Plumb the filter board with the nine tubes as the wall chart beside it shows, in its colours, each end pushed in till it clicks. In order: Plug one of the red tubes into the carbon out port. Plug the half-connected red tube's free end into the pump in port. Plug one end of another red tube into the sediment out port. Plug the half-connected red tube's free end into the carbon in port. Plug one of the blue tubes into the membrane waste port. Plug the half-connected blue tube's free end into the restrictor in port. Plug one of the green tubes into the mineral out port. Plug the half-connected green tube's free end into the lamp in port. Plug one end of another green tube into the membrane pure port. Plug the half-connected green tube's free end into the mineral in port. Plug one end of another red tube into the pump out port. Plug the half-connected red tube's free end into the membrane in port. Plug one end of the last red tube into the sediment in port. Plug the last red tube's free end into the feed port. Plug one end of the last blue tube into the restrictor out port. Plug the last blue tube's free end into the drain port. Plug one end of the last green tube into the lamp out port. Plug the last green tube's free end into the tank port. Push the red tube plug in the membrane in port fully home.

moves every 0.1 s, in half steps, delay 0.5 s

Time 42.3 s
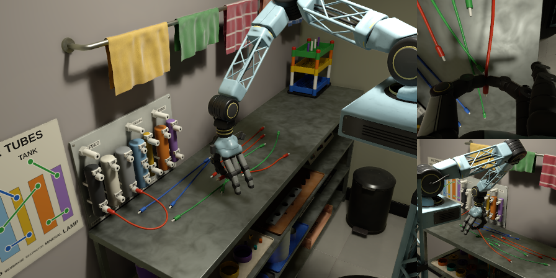C528 R500697546502600495550495414000t500487658i530601674m500509660r470595676e565550603

R402484434498546503500i500497501e445514434
R402484434498546503500e446516430
R400488433496546505500e446518426
R399494434496546505500e446524420
R401500436498546503500e451530419
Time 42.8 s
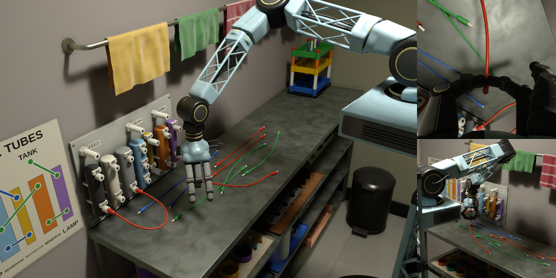C528 R475692530499600492511493401000t500487658i530597675m500509660r470595676e549554587

R408514449499542504500e454540422
R420530466499536504500e463550433
R441536485499526504500
R464532497499516504500
R485518503500508503500
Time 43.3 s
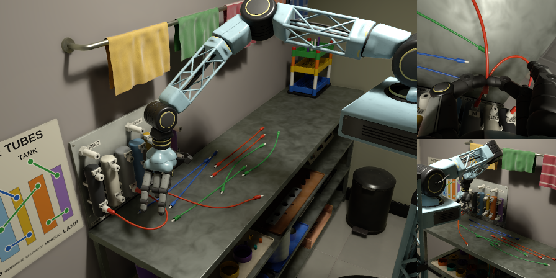C528 R447689511494599492467490406000t500487658i530595676m500509660r470595676e534561566

R498506503500502503500
Rt500506497m500490495
Rt500504498i500499500m500493497r500499500
Rt500503498i500501500m500494497r500501500
Ri500502499r500502499
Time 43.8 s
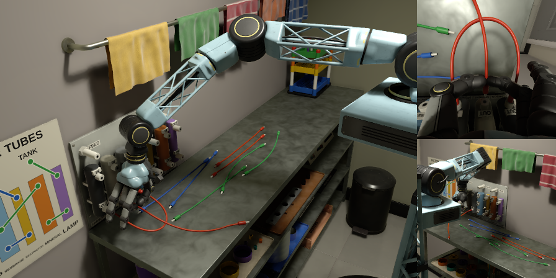C528 R431697505490599493444489418000t500487658i530595676m500509660r470595676e528572554

R496494505
R490484510i500502499r500502499
R486484512
R488494509
R492504507502498501500
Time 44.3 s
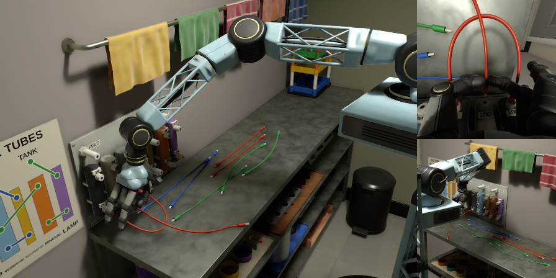C528 R431697505489599493444488418000t500487658i530595676m500510660r470595676e528571555

R492506507
R492504507502500504500
R492498507505502509500
R489494507509502512500
R488494509510502513500t500505497i500499500m500492496r500499500
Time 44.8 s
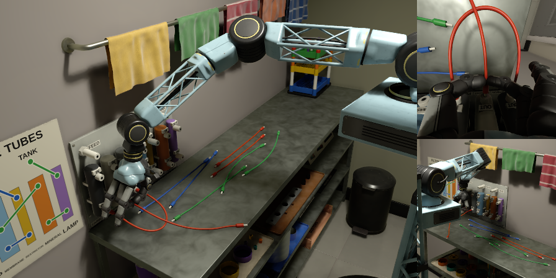C528 R428695507489599493445488418000t500487658i530597675m500510660r470597675e528572554

R489496511507502511500t500506497i500498501m500491495r500498501
R485496516504502508500m500490494
R482496517t500507496m500489494
Rt500508496m500488493
R491496511502500501500
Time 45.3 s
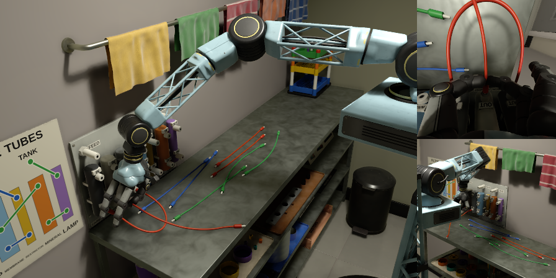C528 R426695508481598499445488417000t500487658i530597675m500510660r470597675e528568552

Ri500499500r500499500
hold
R494496508
R502496501
R504498498
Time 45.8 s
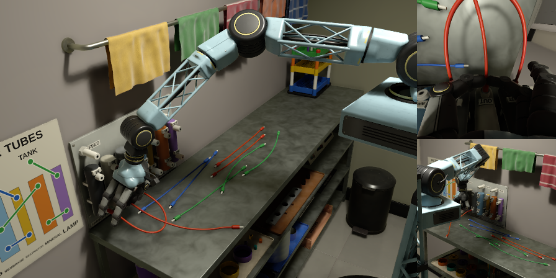C528 R424695509478598501445488418000t500487658i530595676m500510660r470595676e528566552

R504498498
Rt500505497i500501500m500490495r500501500
R502498501t500503498i500506498m500494497r500506498
Ri500510495r500510495
Ri500509495r500509495
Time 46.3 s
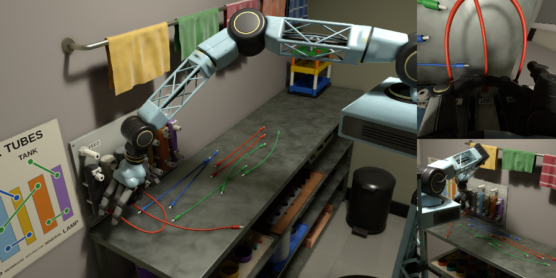C528 R425695509478597501444488418000t500487658i530594676m500510660r470594676e528565552

R501500498i500504498r500504498
R503500500
Ri500498501r500498501
hold
Ri500500499r500500499
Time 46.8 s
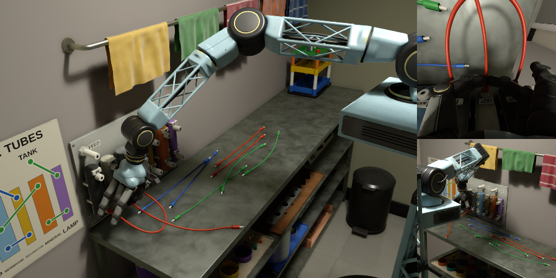C528 R425695509478597501444488418000t500487658i530603672m500510661r470603672e528565552

Ri500503498r500503499
Ri500505498r500505498
Rt500502498i500506497m500495497r500505497
Rt500498499i500510494m500500498r500510494
R500498500t500494499i500515489m500506499r500515489
Rt500493499i500515489m500508499r500515489
Rt500494500i500510492m500507500r500506495
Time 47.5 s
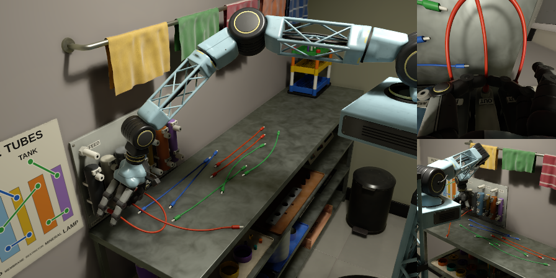C528 R425695509478597501444488418000t500487658i530604671m500510661r470605671e528565552

Rr500505496
R511488496500502500500m500501500r500505496e504490508
R527468488500506500500
R549460482500518500500
R574468479500534497500r500501499
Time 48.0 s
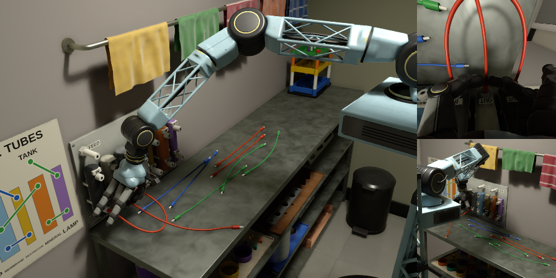C528 R425695509478597501445488418012t500482657i530622659m500516660r470620662e528565552

R587484479498548496500
R592502485496560495500e505414441
R591512490495568494500e501412404
R589512490495572494500e502426400
R586514493495574494500e504450427
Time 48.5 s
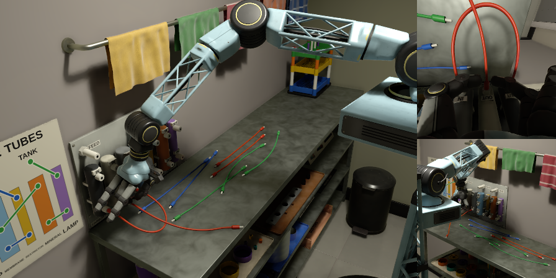C528 R433689506478597503436488424016t500479658i530624657m500519660r470625657e530552552

R584514497495578494500e505466448
R582514495494580495500e505474458
R581514490495578496500e505476461
R581514490494578498500
R582514492493580499500
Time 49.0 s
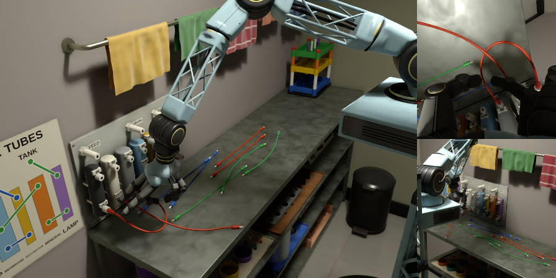C528 R457690503486598511404489474017t500479658i530624657m500518660r470625657e531531531

R586516493493580499500
R592514493494578501500
R597516492494578501500
R599516490496574502500
R596518491496568502500
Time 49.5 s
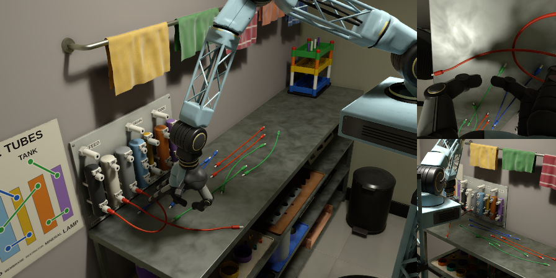C528 R482694501497599511417491555017t500479658i530624657m500518660r470625657e533524519

R576522493498552503500
R551524496499534502500
R527518498500518500500
hold
R503500500
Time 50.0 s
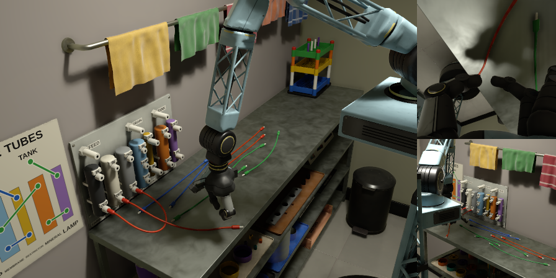C528 R508699498501600506474494596017t500479658i530624657m500518660r470625657e536518502

hold
hold
Re498500516
hold
Re498500519
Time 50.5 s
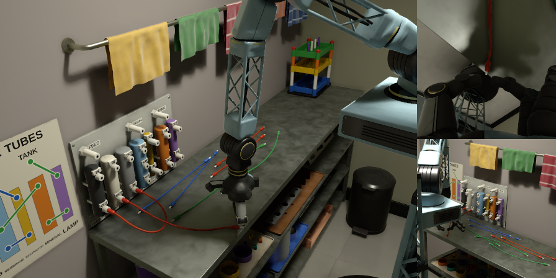C528 R515703498500600506490494599017t500479658i530624657m500518660r470625657e536519496

hold
R500500500e497500523
Re496502528
hold
Re497502523
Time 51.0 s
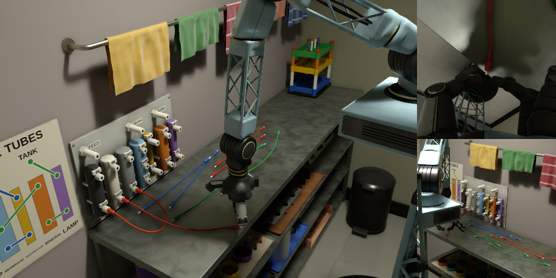C528 R516703498501600506490494599017t500479658i530624657m500518660r470625657e536520498

Re497502533
Re497502536
Re496504538
Re497504540
Re497506546
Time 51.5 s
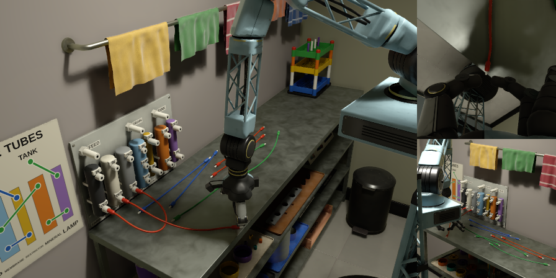C528 R516703498501600506490494599017t500479658i530624657m500518660r470625657e535520504

Re498508552
Re497510556
Re497514559
Re498518564
Re500520568
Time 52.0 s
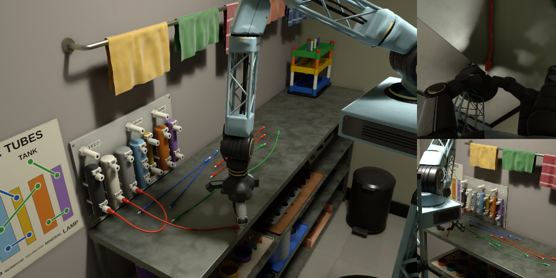C528 R516703498501600506490494599017t500479658i530624657m500518660r470625657e534521514

Re502522570
Re502530570
Re503532571
Re505536572
Re508538575
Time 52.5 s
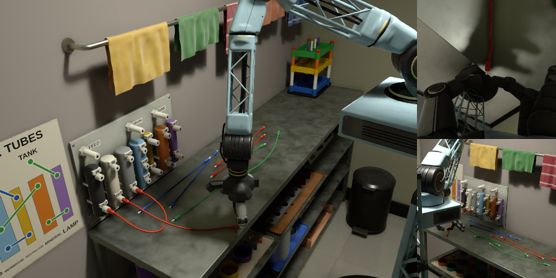C528 R515703498501600506490494599017t500479658i530624657m500518660r470625657e534526531

Re509542573
Re510546571
R500500500e512550573
Re510542553
hold
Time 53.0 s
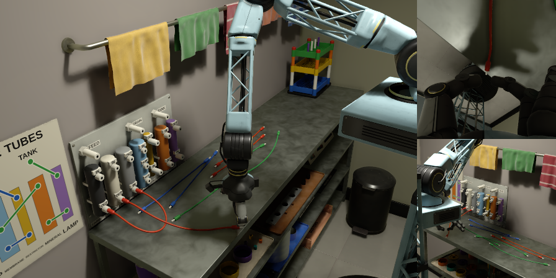C528 R516703498501600506490494599017t500479658i530624657m500518660r470625657e535535550

R500500500499500502500
hold
hold
hold
R485520503498504499500
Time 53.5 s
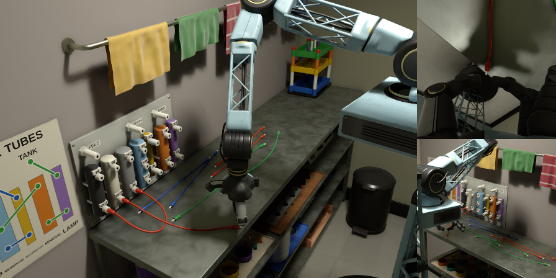C528 R516703498501600506490494599017t500479658i530624657m500518660r470625657e537545564

R469538507496510499500
R469546507494510501500
R476542504493508502500e498544519
R486536502493508502500
R492528504496506502500t500502500m500499500
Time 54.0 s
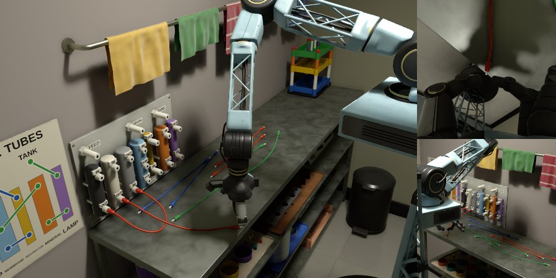C528 R513705498501600505492495600017t500479658i530624657m500518660r470625657e537546565

R496516502t500505500m500495500
Rt500505500
Rt500504500m500495500
Rt500504500m500495500
Rm500495500
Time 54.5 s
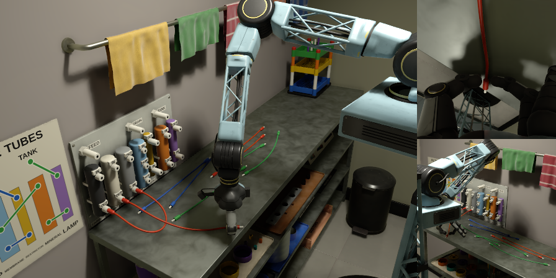C528 R509715499500600500499500600016t500479658i530624657m500518660r470625657e536557568

Rt500504500m500495500
Rt500504500m500495500
Rt500505500m500495500
Rt500500499m500494499
R500500500t500502498m500496498
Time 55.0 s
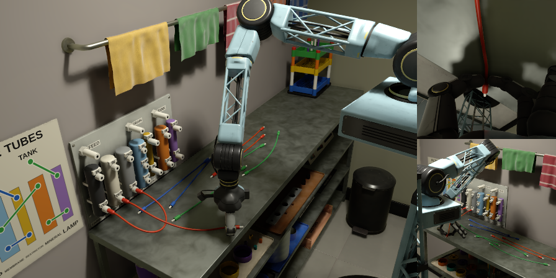C528 R508716499500600500499500600003t500485658i530624657m500511660r470625657e536557568

Rt500505496i500496504m500493495r500495504
Rt500506497i500493506r500493506
Ri500493506r500493506
Ri500492506r500492506
R500498500i500492506r500492506
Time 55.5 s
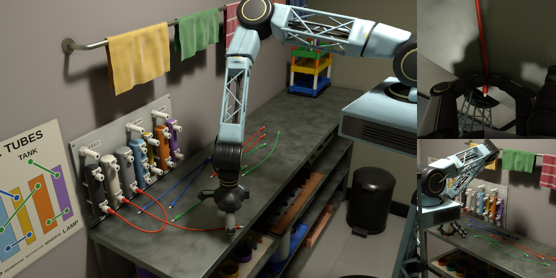C528 R508715499500600500499500600000t500485659i530624657m500509662r470625657e536557568

R500494500i500492506r500492506
R498478499498498499500i500493505r500492505
R491456498498494499500i500497502r500495503
R472434496500480500500r500497502e512458501
R452424493503466500500i500499500r500497501e512456501
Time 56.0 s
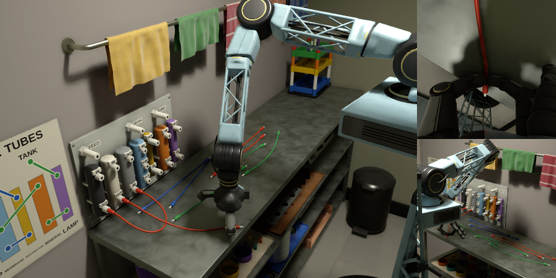C528 R508715499500600500499500600000t500487659i530616664m500509661r470616664e536557567

R435432493503454500500e508482506
R428448492503444500500i500498501m500493496r500499501e502504507
R424456494503440500500t500505497i500497502m500492496r500500501e497508498
R423456491503436500500t500506497i500496502m500491495r500499501e495504491
R425456490504432501500e491504485
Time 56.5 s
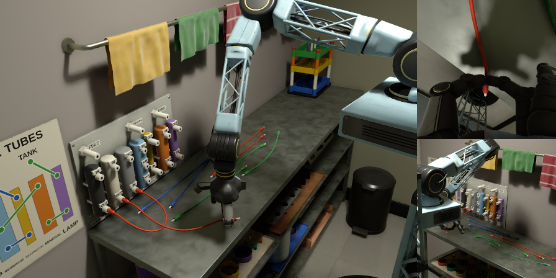C528 R501700498500600501480499598000t500487659i530609669m500509661r470606670e538548568

R426458491503432502500i500497501e491506485
R429460490503432502500t500504498i500502499m500493497r500501499e491506485
R432462490505430504500i500505498r500504498e493508489
R433460491504430505500i500506497r500505497e493506489
R435462493502430504500r500505497e495508494
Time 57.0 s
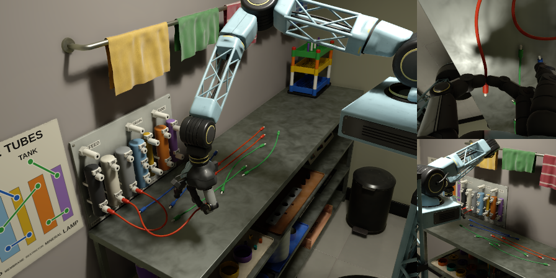C528 R480688496499600504428497569000t500487659i530604671m500509661r470605671e537549567

R435462493502430504500i500502498e493512492
R433464491502432504500e493514492
R433462491501434506500i500502499r500501499e492514491
R431458492501436506500r500501499e492516491
R431458492501438506500e490520487
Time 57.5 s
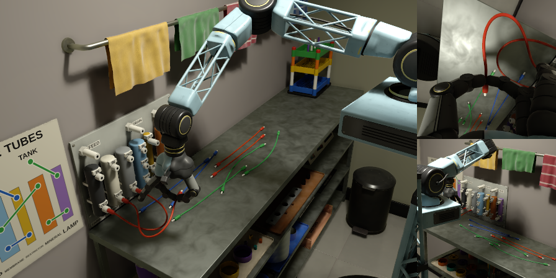C528 R461677493494600504401494510000t500487659i530610668m500509661r470610668e535551564

R429460490499440504500e488522483
R426460491499440504500i500501499e486522476
R421468497499444504500e482528468
R420484502499450504500m500493496e480542464
R434504504499464504500i500498501r500499500e480546467
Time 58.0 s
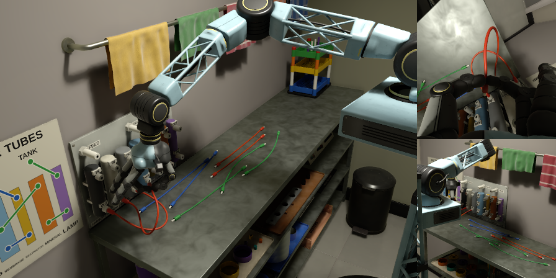C528 R442666491490599499413490451000t500487659i530612667m500509661r470611667e533556561

R457524510500482503500i500498501
R480520510r500501500
Ri500501500r500501500
hold
R501500498502500501500
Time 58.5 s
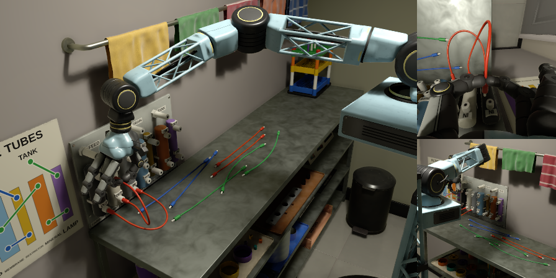C528 R423662490490599492443488419000t500487659i530612667m500509661r470611667e528566553

R500500500i500501499
Ri500502498
hold
R497492500i500499500
R492484501
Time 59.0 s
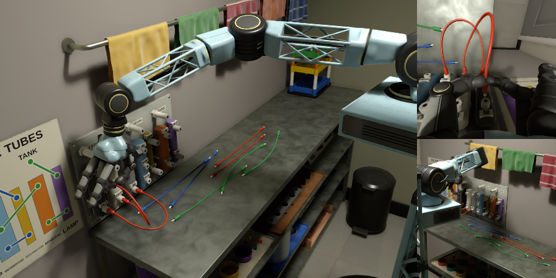C528 R421664491489599493444488418000t500487659i530612667m500509661r470612667e527569551

R489486504500502500500
R492498507
R492506507
R492506507500500503500
R492500507502500507500
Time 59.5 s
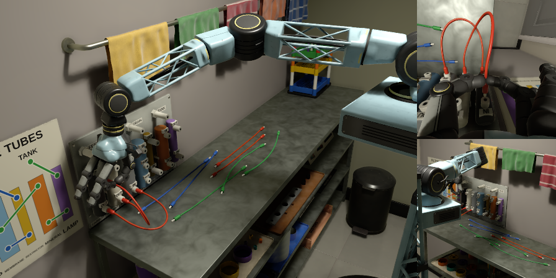C528 R420662492489599493443488418000t500487659i530612667m500509661r470612667e527568550

R492494507505502509500
R492492507509502512500
R490494510510502513500t500505497
R486494515507502511500i500499501r500499501
R485496516504500508500t500506496i500497502m500492495r500497502
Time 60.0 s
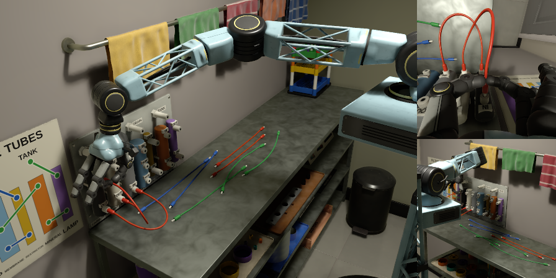C528 R418663493486599495443488419000t500487659i530612667m500509661r470612667e527568550

R485496516504500505500i500495503m500491494r500496503
Rt500507496i500494504m500490494r500496502
Rt500508495i500494504m500489493r500496502
Ri500494503m500488493r500496502
Ri500494503m500488492r500494503
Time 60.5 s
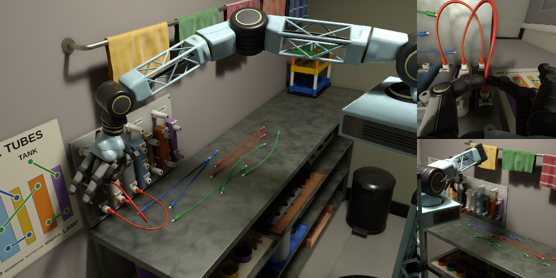C528 R416662495478598501443488419000t500486659i530610668m500509661r470610668e527564550

R499494504t500509495i500494503m500487492r500493504
R504494498t500509494i500495503r500493504e502502507
R505494496i500495502r500494503e500500503
Ri500497502m500487492e502496501
Ri500498501r500497501
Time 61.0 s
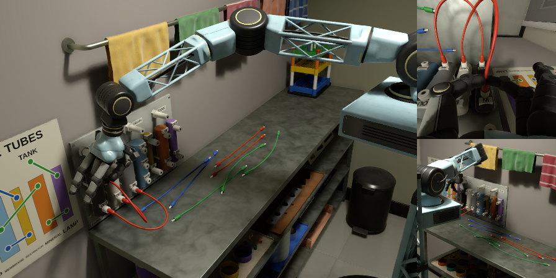C528 R415663495478597501443488419000t500486659i530601673m500509661r470603672e527564550

R501496498
hold
Rt500506496i500505498m500491494r500505498
Rt500499498i500517491m500501497r500518490
R500494500t500493499i500521487m500509499r500522487
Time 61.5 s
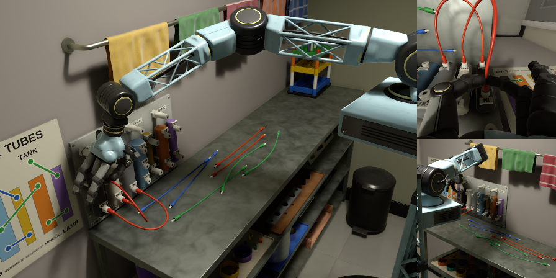C528 R416662495477597502443488419000t500487659i530596676m500508661r470596676e527564551

R502496501t500493499m500510499r500520486
R502498501t500493500i500514489r500515489
R502498501t500496500i500511492
R515484497500494500500t500499500r500505496
R536470490500486497500
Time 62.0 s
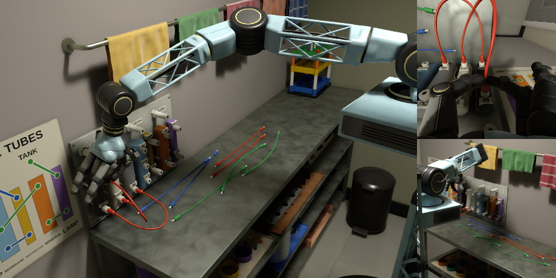C528 R416662495477597501443488419006t500484658i530612667m500513660r470613666e527564550

R561476499499468494500e524476551
R579496516501448493500e534490577
R581526532499432492500e537514587
R580550544500426490500e533538581
R574568552501424488500e530546569
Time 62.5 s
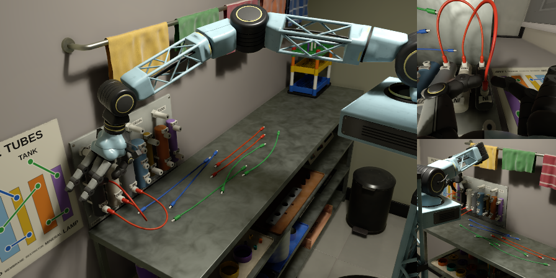C528 R419659494478597500447488416017t500479658i530624657m500519660r470625657e529560553

R567576557503424490500e527554559
R561580562505426491500e525554550
R557584564506430492500e522552540
R548584568508432493500e519552535
R542582570508432493500e520552530
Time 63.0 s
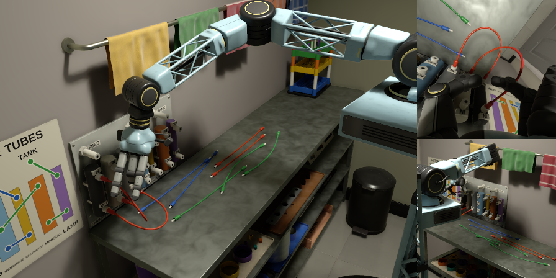C528 R442669504489599490512491401016t500479658i530624658m500519660r470625657e538564574

R534576567506436495500e512540520
R529574560508442496500e512536514
R516552548507454498500e510524510
R510540536506466499500e503518502
R504524521503482500500e502512501
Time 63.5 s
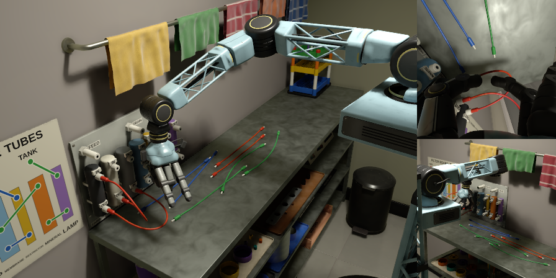C528 R455688520500600492566494425016t500479658i530624658m500519660r470625657e544578585

Re500502500
R502500501
hold
hold
hold
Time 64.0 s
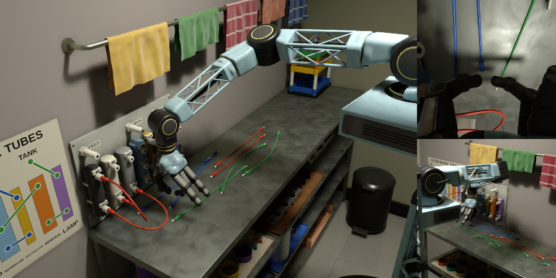C528 R459702532504600497589495455016t500479658i530624658m500519660r470625657e546585587

R501522508500496500500
R501542516500494500500e501528498
R501550518500494500500e503536500
R499544517e501530498
R502538514500496500500e501528498
R501530511t500502500m500498500
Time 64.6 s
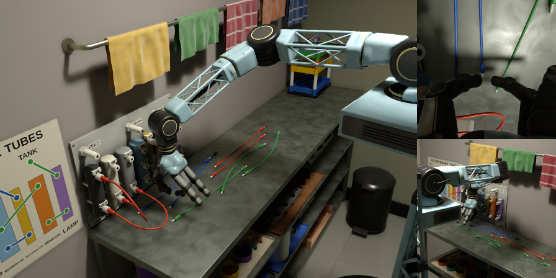C528 R459703532504600498589495455016t500479658i530624658m500519660r470625657e546586587

R501518508t500506500m500495500
hold
Rm500495500
Rt500503500m500495500
Rt500503500m500495500
